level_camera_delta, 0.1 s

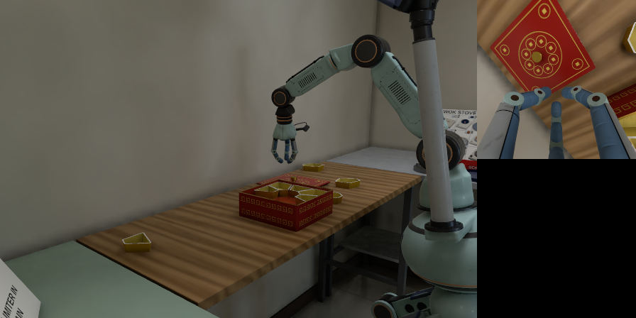R 185 320 1560, 7 98 16, -28 18 -94, 20, tips 0 -19 146, 15 9 146, -15 9 147. Base. Camera 447, 0 20 98, 100 0 0

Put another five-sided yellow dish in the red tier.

R500500500500500500499t500500499i500500500m501501499 B499497500
